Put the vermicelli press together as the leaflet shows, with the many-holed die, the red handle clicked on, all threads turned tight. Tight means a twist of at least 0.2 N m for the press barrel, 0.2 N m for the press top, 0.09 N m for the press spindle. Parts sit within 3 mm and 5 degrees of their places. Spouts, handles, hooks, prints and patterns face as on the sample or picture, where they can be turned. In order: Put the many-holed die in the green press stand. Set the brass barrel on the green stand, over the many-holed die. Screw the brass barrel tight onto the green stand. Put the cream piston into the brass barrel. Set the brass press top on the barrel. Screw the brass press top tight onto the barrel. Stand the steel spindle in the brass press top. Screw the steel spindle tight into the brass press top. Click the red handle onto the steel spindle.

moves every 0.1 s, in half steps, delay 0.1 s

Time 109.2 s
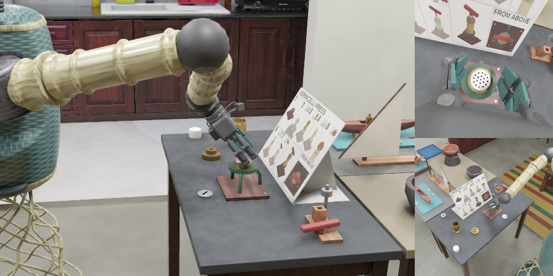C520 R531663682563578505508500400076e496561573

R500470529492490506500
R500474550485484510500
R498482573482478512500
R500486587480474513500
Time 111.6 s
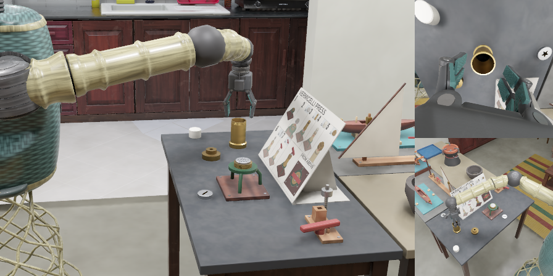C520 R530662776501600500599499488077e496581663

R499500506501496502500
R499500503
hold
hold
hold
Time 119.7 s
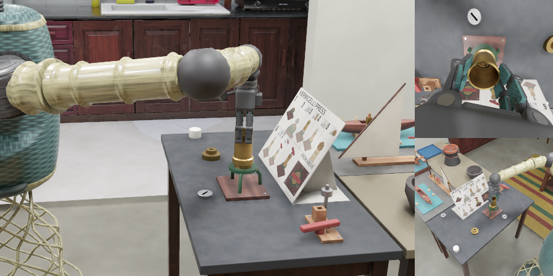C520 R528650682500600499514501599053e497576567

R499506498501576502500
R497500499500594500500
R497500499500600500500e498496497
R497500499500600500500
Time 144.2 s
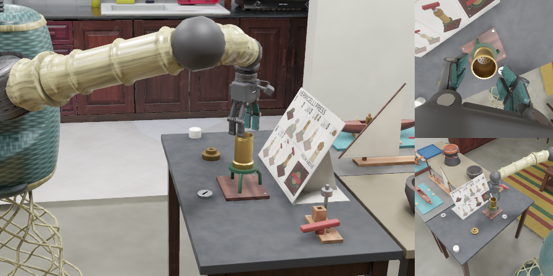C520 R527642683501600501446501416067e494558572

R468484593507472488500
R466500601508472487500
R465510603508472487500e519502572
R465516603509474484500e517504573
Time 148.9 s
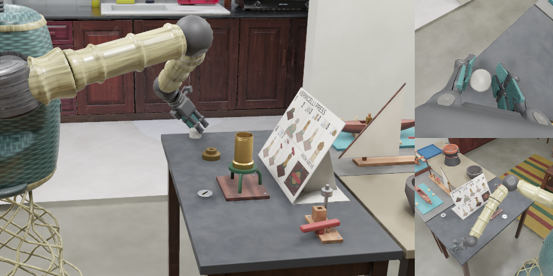C520 R491683801551575541563500422045e488576678

R500500500500500500490
R500500500500500500490
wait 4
R500486500
R499472498
R500452493500502500500
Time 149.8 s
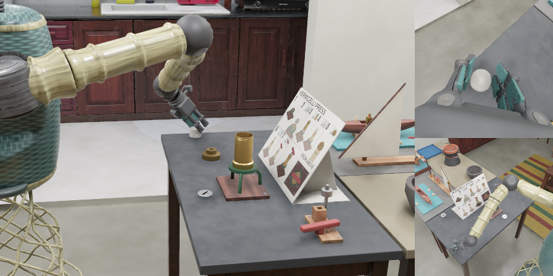C520 R491680801551575541563500422045e488574677

R504438485500506500500
R511424466498510501500
R515416447498510501500
R520420429498512501500
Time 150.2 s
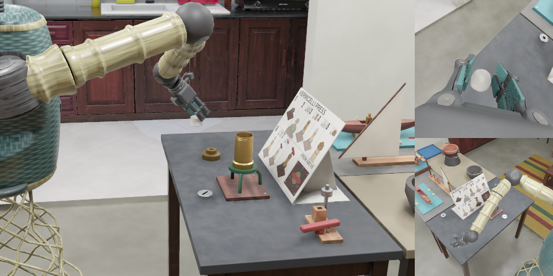C520 R493664793553576538558500419045e489562669

R524430420499512503500
R526438413499512503500
R527446407497512502500
R530452404497512502500
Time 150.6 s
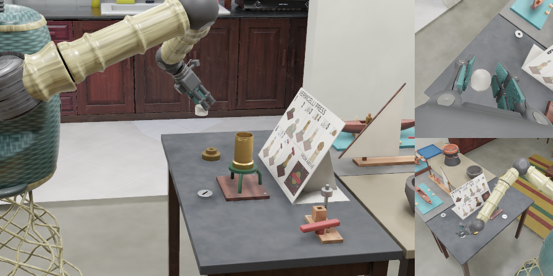C520 R499650775555577533551501414045e492551652

R529458402498512501500
R532462400498512501500
R531466398498512501500
R531468398498512501500
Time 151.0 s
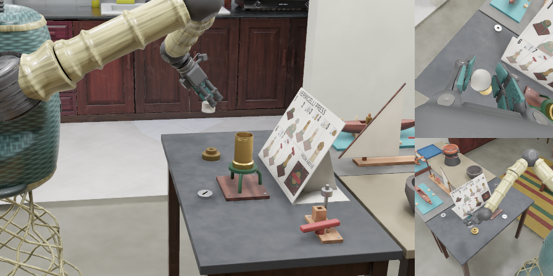C520 R505641753557577528543501410045e493543632

R530472396497512499500
R531476395497514499500
R531478395500514500500
R531482395500512500500
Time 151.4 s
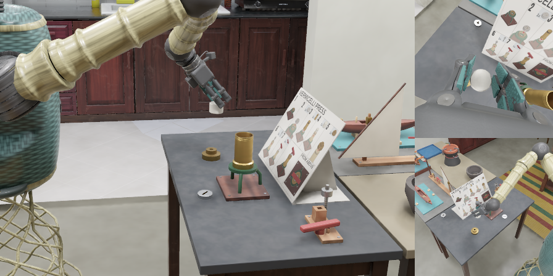C520 R512636730559577522535500406045e493538611

R533484394499512498500
R533488394497512499500
R530492396498512501500
R529496399500512500500
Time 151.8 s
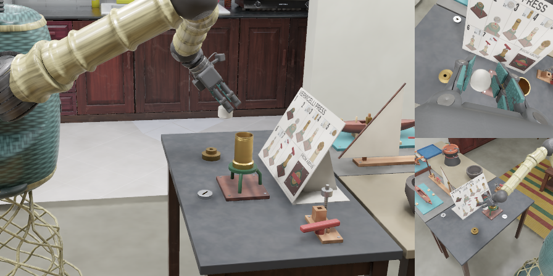C520 R519633707561577517527500404045e489537589

R527498407499512498500
R525500421499512498500
R517502436499512498500
R515504450499514498500
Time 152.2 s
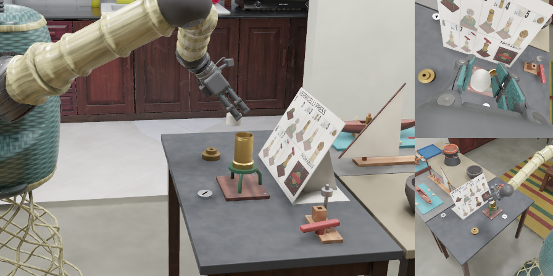C520 R524633689563577512518500402045e486538573

R512504461499512498500
R509504470499510498500
R504502481501510497500
R502502489501508497500
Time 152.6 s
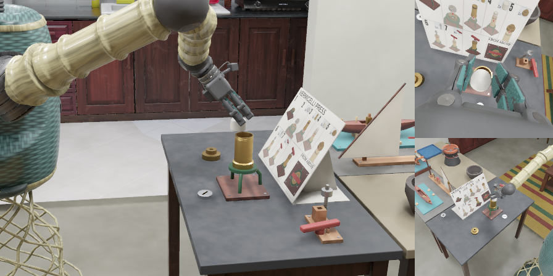C520 R526634682565576507510500401045e485539570

R501500494499506498500
R501500497
hold
hold
hold
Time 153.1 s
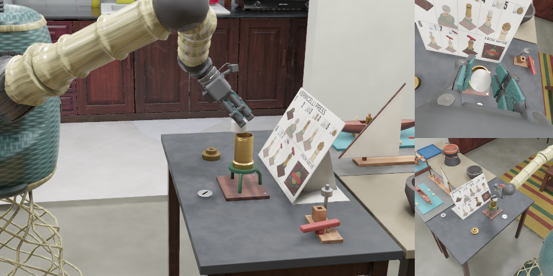C520 R526634681566575505507500400045e485539570

hold
hold
R499498503
hold
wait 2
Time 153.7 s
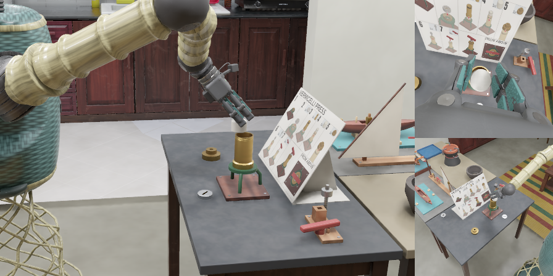C520 R527634681566575505507500400045e485539570

R507500503
R517502503
R518504502
R516506502
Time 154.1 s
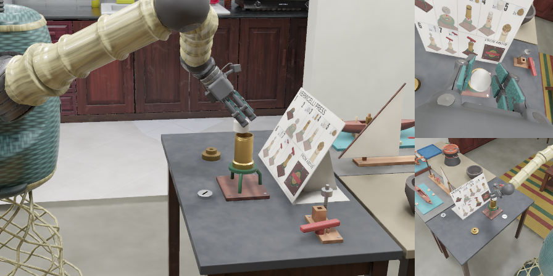C520 R529635682566575505507500400045e485540571

R511510502
R504514502
R500518500
R498522501
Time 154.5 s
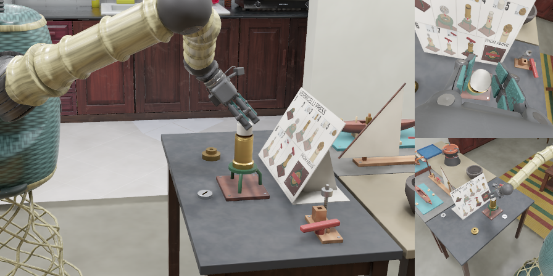C520 R531638682566575505507500400045e487541572

R498522501
R501522502
R500510500
R498504501
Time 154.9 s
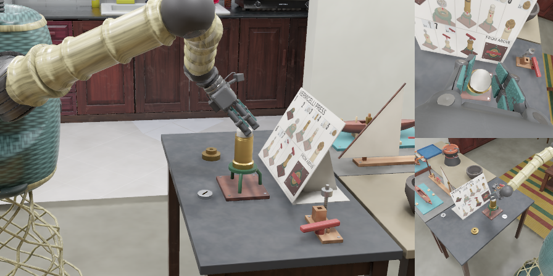C520 R531642682566575505507499400045e488543573

hold
hold
hold
R499500503500500500517
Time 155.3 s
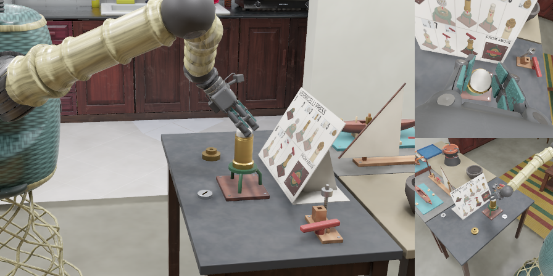C520 R531642682566575505507499400045e488543573

hold
hold
hold
R499496498501500502524
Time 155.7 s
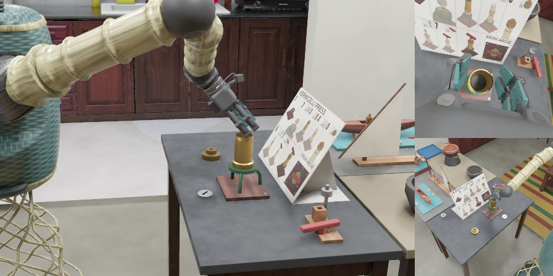C520 R531642682566575505507499400062e488543573

R499486498
R498474504
R491474523495494503500
R482482545488486508500
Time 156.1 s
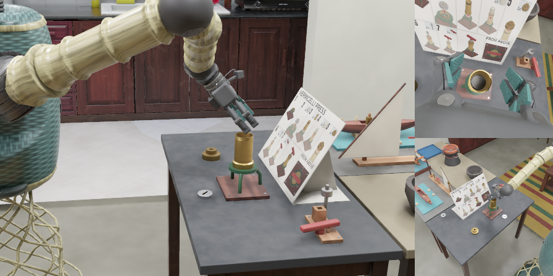C520 R530638684564576505509499400086e487541574

R474498570483480514500
R468512586480476520500e517490584
R465522588480474520500
R465528588482472519500
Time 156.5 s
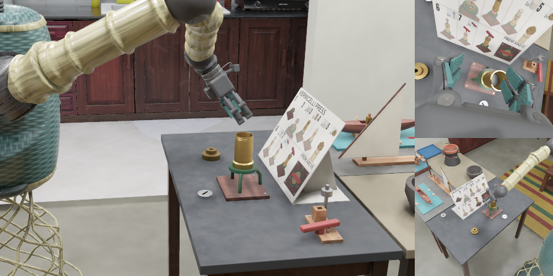C520 R524640701553585504527487405086e490538591

R464534586484472520500
R465538585484470520500
R468544581484470520500
R468548579487470520500
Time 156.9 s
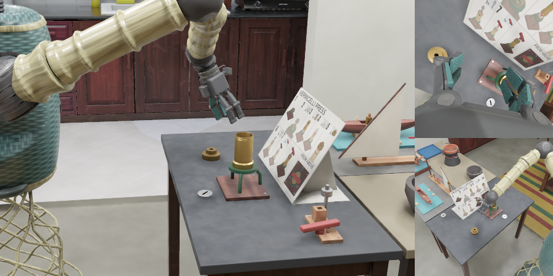C520 R516648719539592502550481415086e494541611

R469552576490470521500
R469558573490470521500e524560566
R471566569492468520500
R474570563492468520500
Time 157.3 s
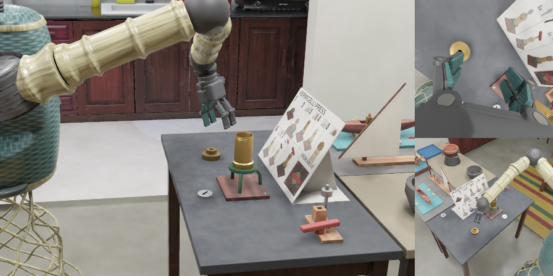C520 R509661736523597501571484431086e499554626

R478568550494468521500
R483562540496468519500
R489552524496470519500
R493540514498474518500
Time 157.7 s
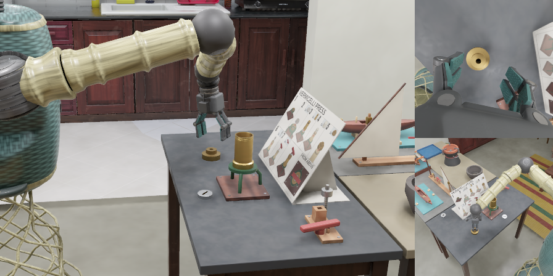C520 R506675745508600500587493451086e502568635

R497528509499480513500
R498518504501486509500
R497508502501492504500
R498502501
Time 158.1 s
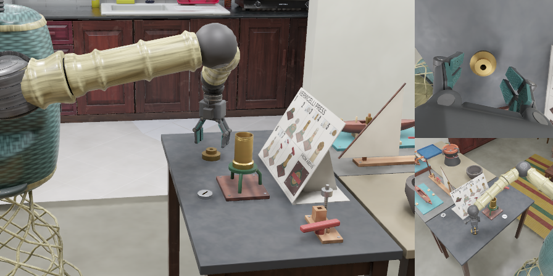C520 R505680746500600500592500462086e504574636

hold
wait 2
R500500500
R502500499
hold
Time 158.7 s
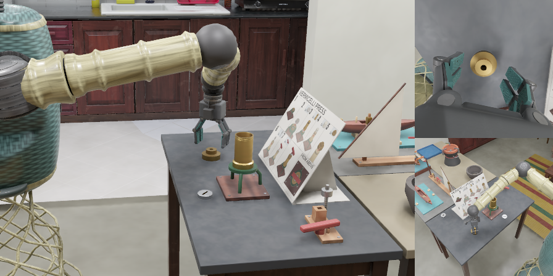C520 R505680746500600500592500462086e504575636

hold
hold
R498510501
R498524501
R499534498
